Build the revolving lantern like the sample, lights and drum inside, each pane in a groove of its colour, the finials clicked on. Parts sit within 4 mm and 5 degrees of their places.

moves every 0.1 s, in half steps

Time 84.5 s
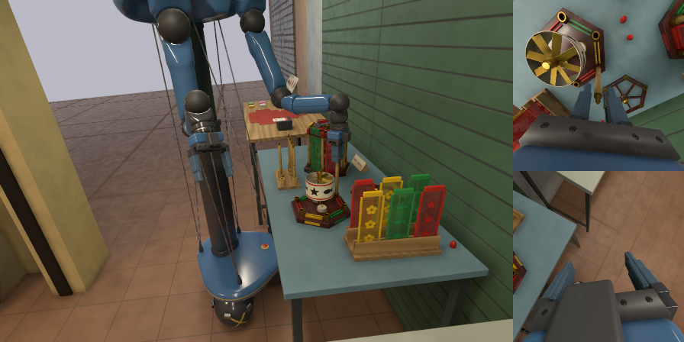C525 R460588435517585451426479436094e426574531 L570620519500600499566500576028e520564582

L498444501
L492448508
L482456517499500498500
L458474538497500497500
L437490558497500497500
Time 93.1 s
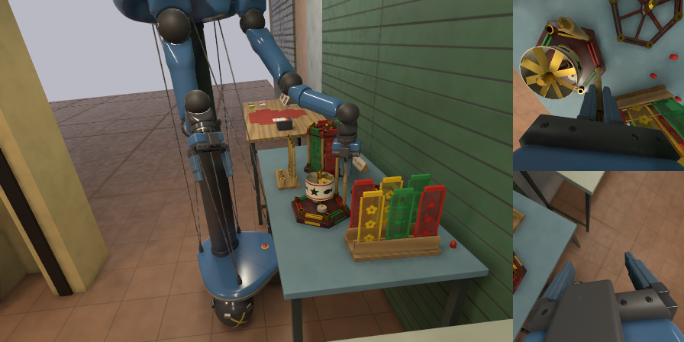C525 R460588435517585451426479436094e426574531 L572624494501600500590500456013e529546559

L500510500
L500512500
L500512500
L500510500
L500510500
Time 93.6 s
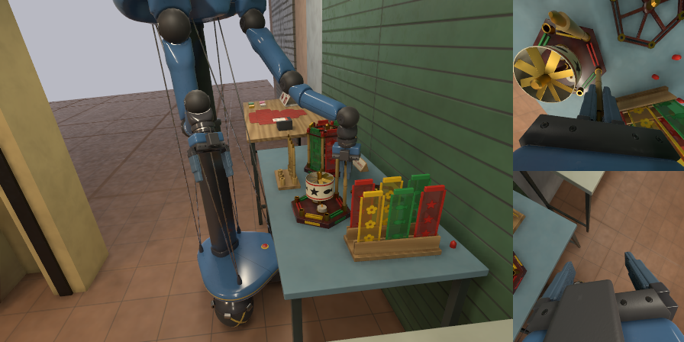C525 R460588435517585451426479436094e426574531 L572627494501600500590499456013e530544558

L500510500
L500510500
L500510500
L500510500
hold
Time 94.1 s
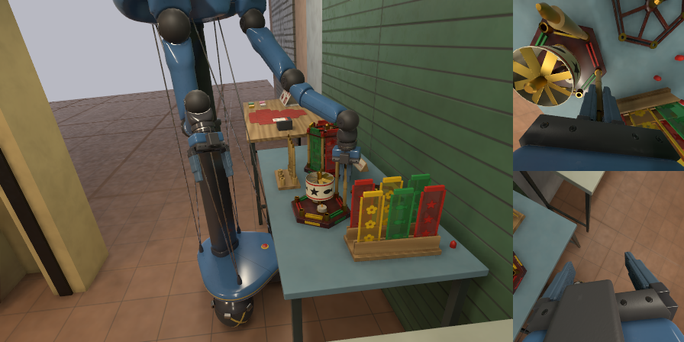C525 R460588435517585451426479436094e426574531 L572630494501600500590500456013e531542557

hold
L499500502500500500515
hold
hold
hold
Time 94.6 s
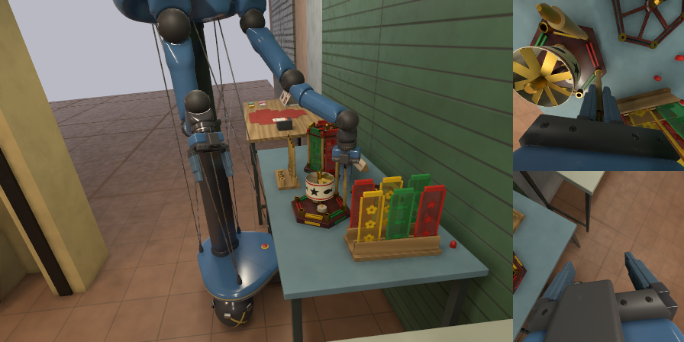C525 R460588435517585451426479436094e426574531 L572630494501600500590499456013e531543557

hold
hold
hold
hold
hold
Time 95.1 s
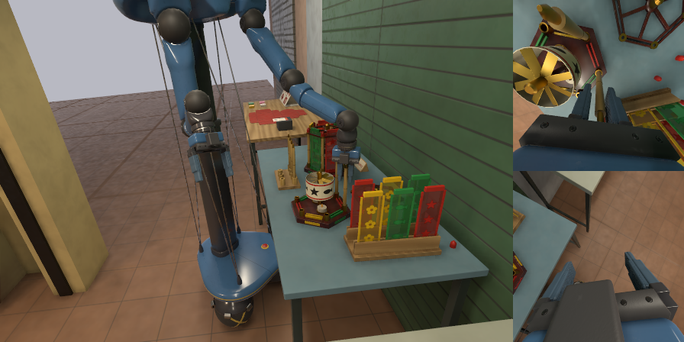C525 R460588435517585451426479436094e426574531 L572630494501600500590500456028e531543557

L499480498
L499458498
L500446500
L499444502
L500442500
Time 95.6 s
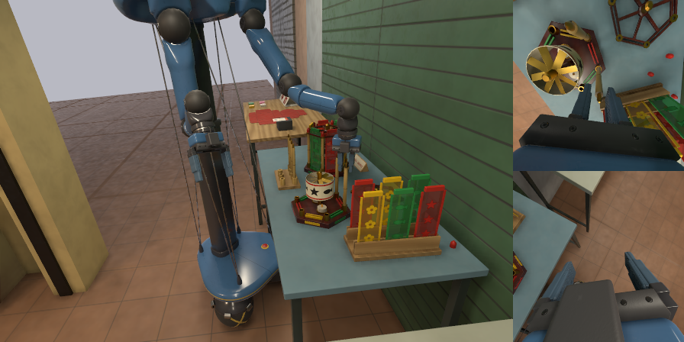C525 R460588435517585451426479436094e426574531 L572618494501600500590499456028e529547560

L499444502
L496446507499500498500
L488454518498502499500
L472470543
L456486569
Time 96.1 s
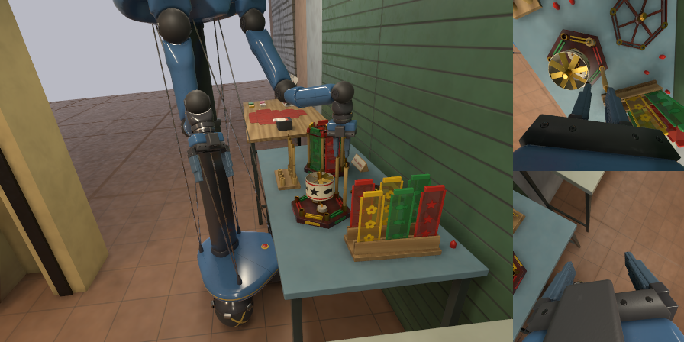C525 R460588434517585451426479436094e426574531 L567606501502600499590498456028e525554567

L446496585498500499500
L443500589
L441504592
L441506592500502500500
L441506590
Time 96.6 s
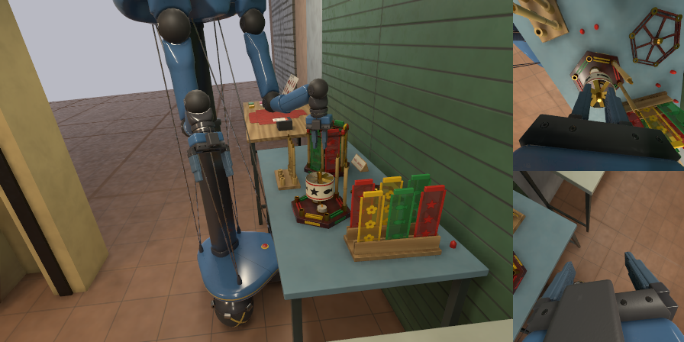C525 R460588435517585451426479436094e426574531 L551606525503600497589496455028e510569590

L441504590498502501500
L441504592
L443506591500500500500
L443506591
L447506588502500501500
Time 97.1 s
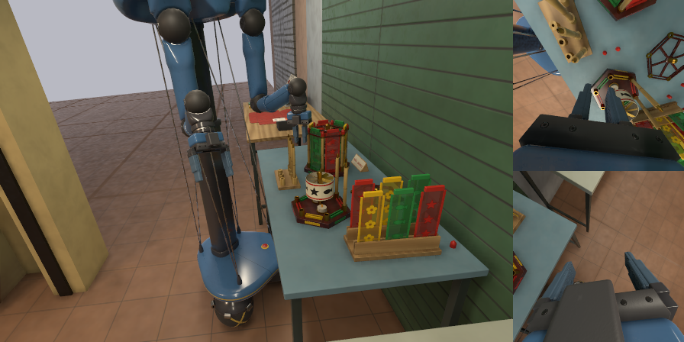C525 R460588435517585451426479436094e426574531 L535607550503600495589495455028e494574614

L458510577505502503500
L471514561507502504500
L483514539
L492510519505500503500
L498504507
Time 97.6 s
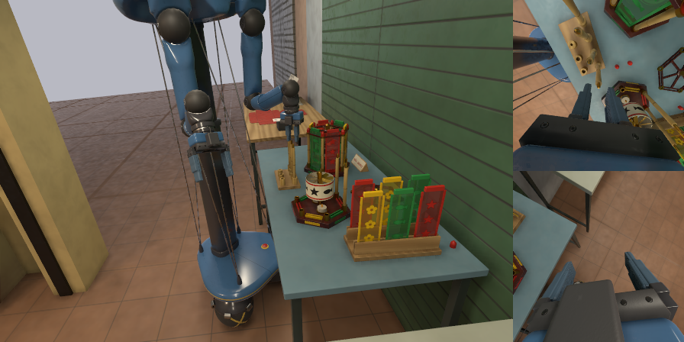C525 R460588435517585451426479436094e426574531 L530610562501600499589499454028e486573626

hold
hold
L500500500
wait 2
L501518502
L501538502
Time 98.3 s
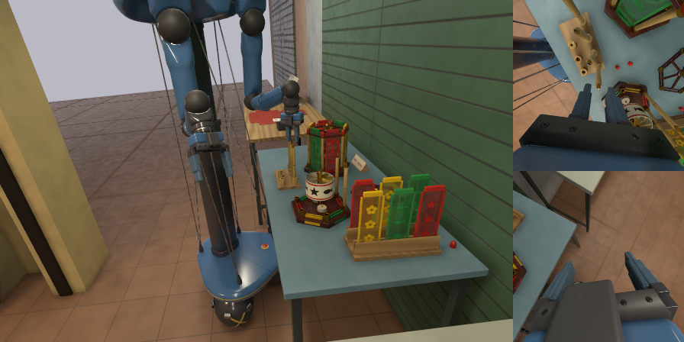C525 R460588435517585451426479436094e426574531 L530611563500600500589500454028e486573627

L501556502498500501500
L500566500
L500562500
L500550500
L500538500
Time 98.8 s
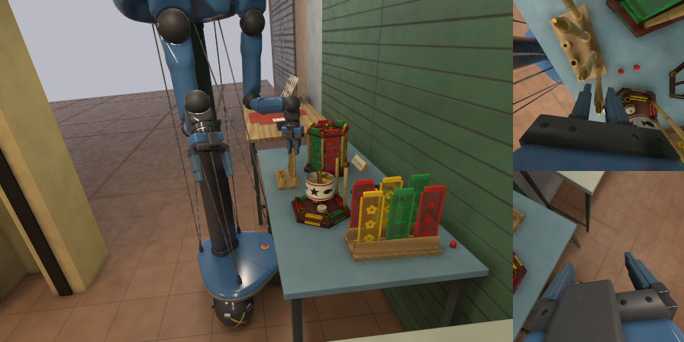C525 R460588435517585451426479436094e426574531 L530627563500600500589500454028e484572629

L498528501
L498514501
hold
hold
L501500502500500500472
hold
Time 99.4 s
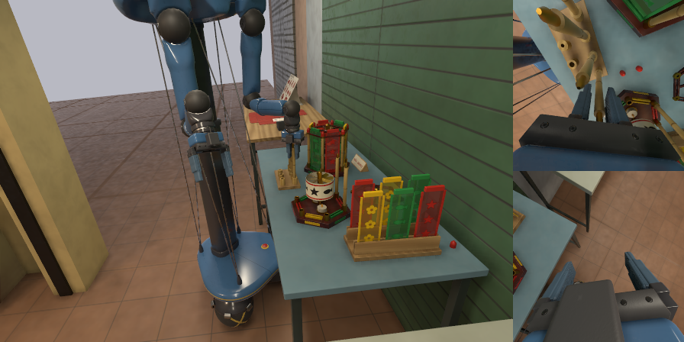C525 R460588435517585451426479436094e426574531 L530631563500600499589500454028e484572629

hold
hold
hold
hold
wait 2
L500480500
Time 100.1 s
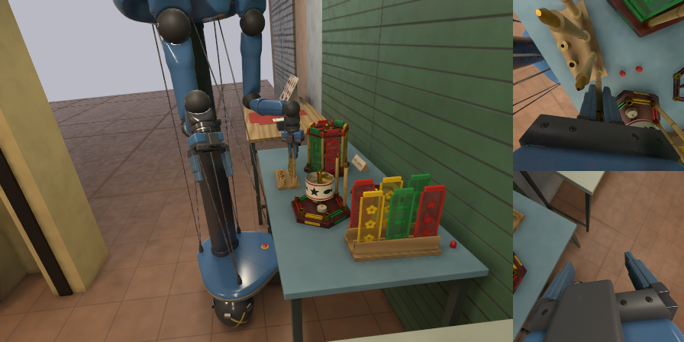C525 R460588435517585451426479436094e426574531 L530631563500600499589500454013e484572629

L499460498
L499450498
L503448495
L516460473500506500500
L529476447500512500500
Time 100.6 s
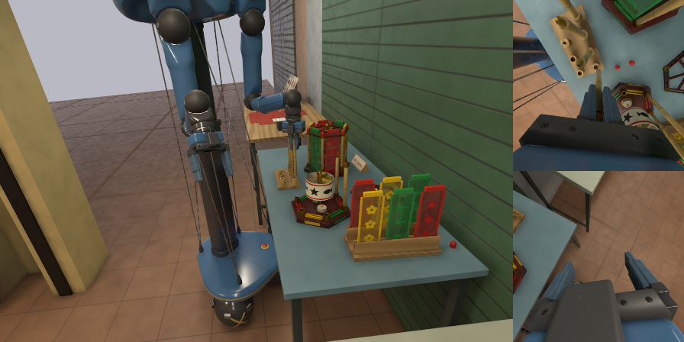C525 R460588435517585451426479437094e426574531 L531619560500600499588499452013e486573626

L540488423500516500500
L545492412500516500500
L546492409500516500500
L543492412500516500500
L538490424500514500500
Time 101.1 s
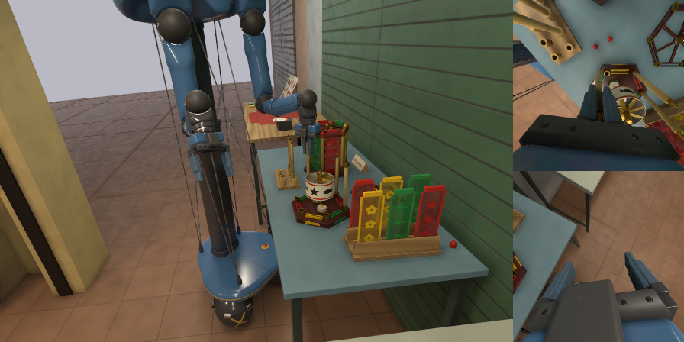C525 R460588434517585451426478437094e426574531 L544617535500600500579500438013e501573604

L530492440500512500500
L517510469
L504528491498504499500
L500526500
L499514502500500500500
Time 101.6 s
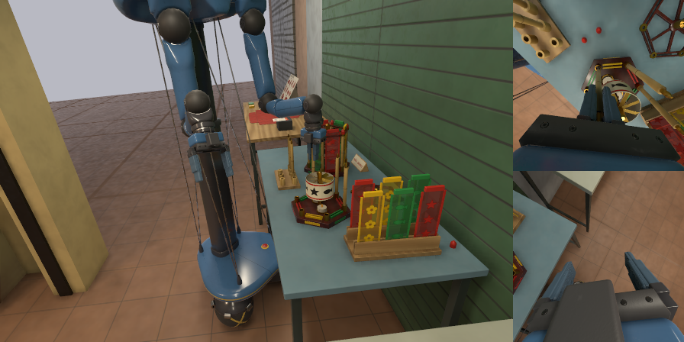C525 R460588435517585451426479436094e426574531 L547621529500600500575500434013e505571597

hold
hold
L500500500
hold
hold
hold
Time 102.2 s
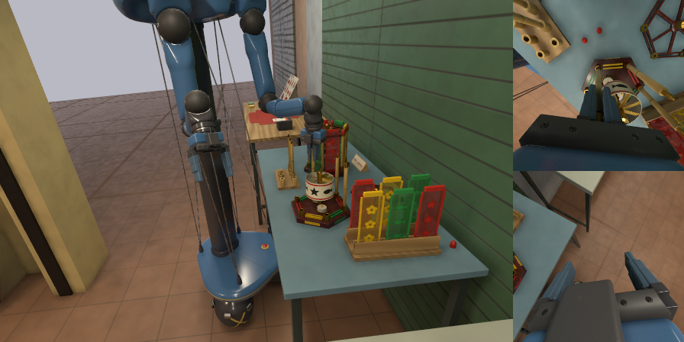C525 R460588435517585451426479436094e426574531 L547621529500600500576500435013e505571597

L501500502
L503502503
L503504503
L503504505498500501500
L502506506
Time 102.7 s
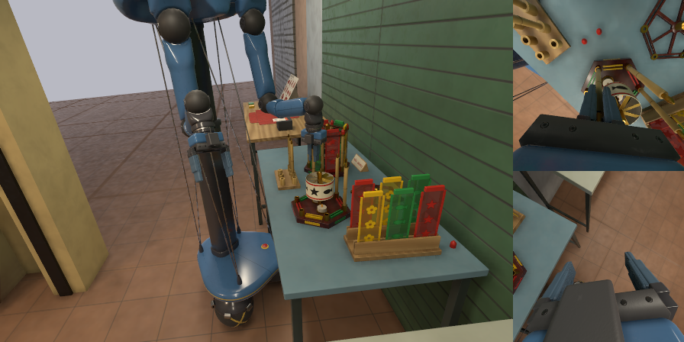C525 R460588434517585451426479436094e426574531 L548622530500600499576500435013e505572597

L501510502
L500510500
L500510500
L500510500
L500510500
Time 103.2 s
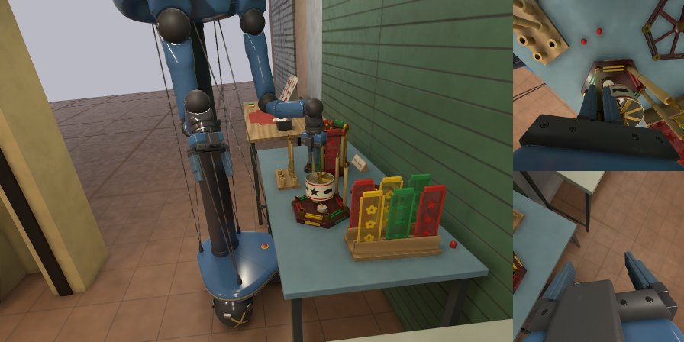C525 R460588435517585451426479436094e426574531 L548625530500600499576500435013e505572598

L500510500
L500512500
L500512500
L500510500
L500510500
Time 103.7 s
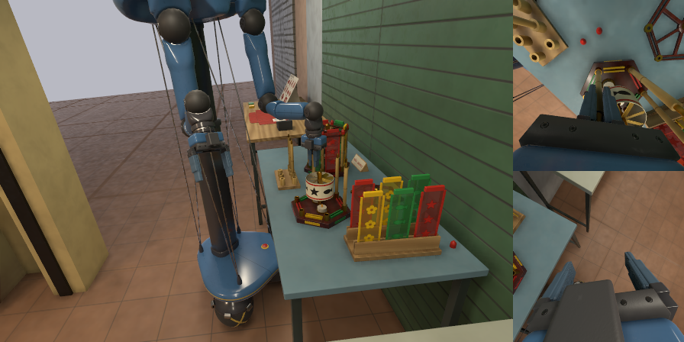C525 R460588435517585451426479436094e426574531 L548628530500600499576500435013e505572598

L500510500
L500510500
hold
L500502500
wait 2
L500502500500500500515
hold
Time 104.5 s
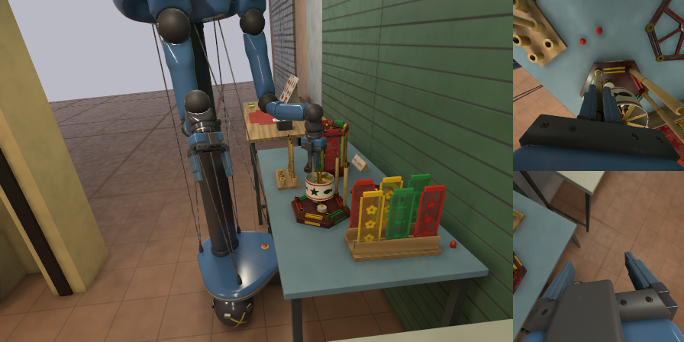C525 R460588435517585451426479436094e426574531 L548630530500600499576500435013e505572598

hold
hold
hold
hold
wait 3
L500480500
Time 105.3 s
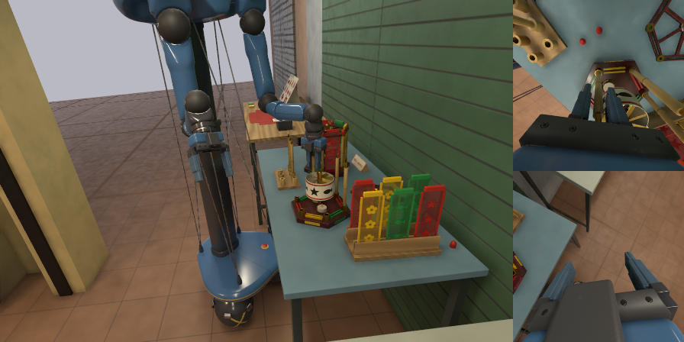C525 R460588435517585451426479436094e426574531 L548630530500600499576500435028e505572598

L500458500
L500446500
L500444500
L500442500
L501442502
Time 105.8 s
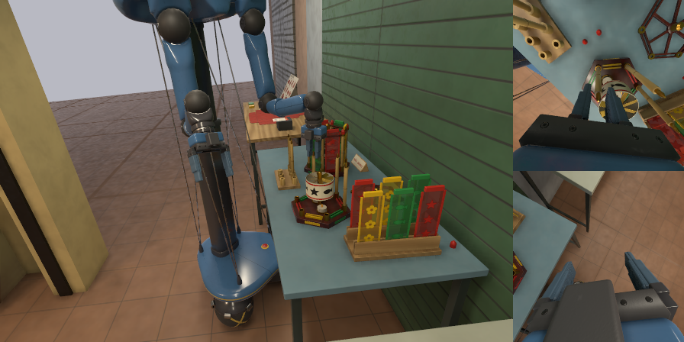C525 R460588435517585451426479436094e426574531 L548616530500600499576499435028e505571597

L499450502499504498500
L498460507498512494500
L488472524499522488500
L476482542500528485500
L466490559504532484500
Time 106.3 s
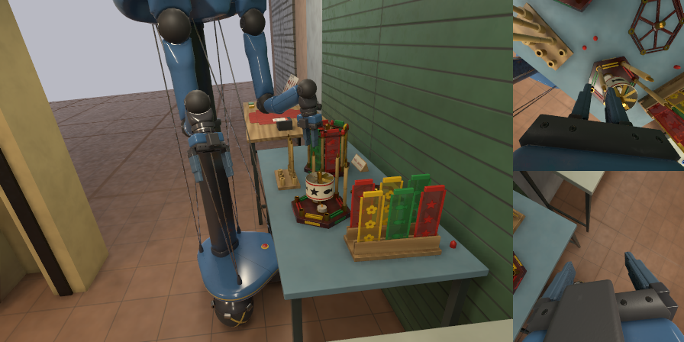C525 R460588434517585451426479436094e426574531 L545606535507600498565493424028e502573602

L461496570507534486500
L457500573509534487500
L457500573509534487500
L459500573509534487500
L462500574510534489500
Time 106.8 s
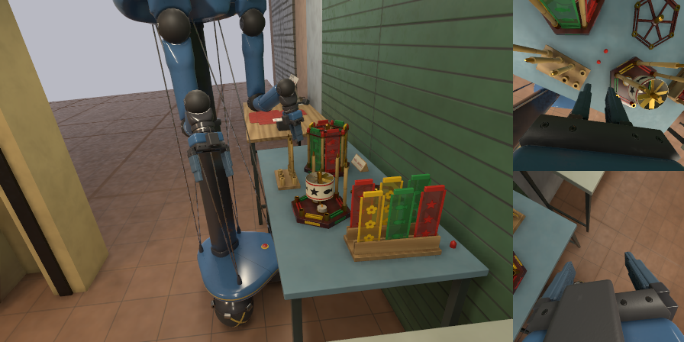C525 R460588435517585451426479436094e426574531 L534605555521598500535493407028e490573624

L462498574510532489500
L463498572510532489500
L469498562508528492500
L476498550506522492500
L485498529505514495500
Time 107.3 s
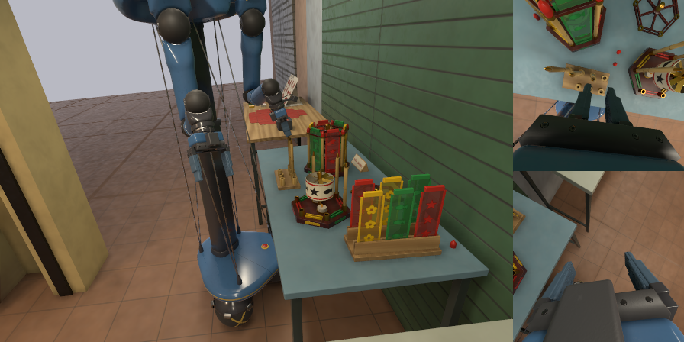C525 R460588435517585451426479436094e426574531 L525605572529596501510498400028e484568647

L493500514504508499500
hold
L498500501500500500500
hold
hold
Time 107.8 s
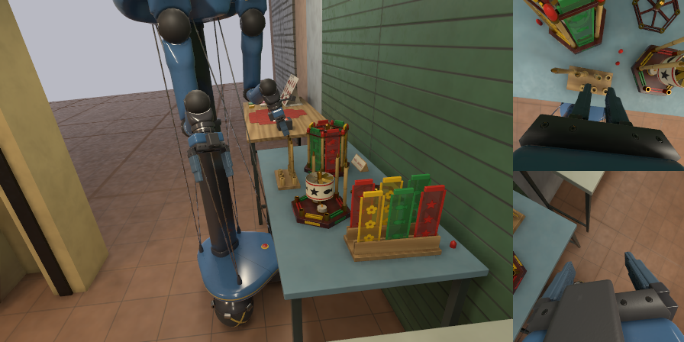C525 R460588434517585451426479436094e426574531 L523605575531595501504500400028e484567650

hold
L506518500
L512538499
L516554500500498500500
L519562501
